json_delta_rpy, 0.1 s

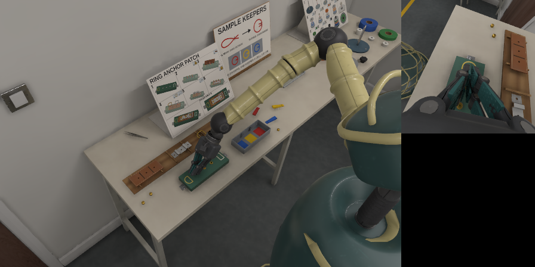R 624 -23 855, 1 60 -80, 100 -2 0, 3. Camera 69 470 1943, 48 -45 -75, -69 -73 0

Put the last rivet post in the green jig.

{"arm": {"position": {"x": 0.0, "y": 0.1, "z": -0.9}, "grip": 0.00}}
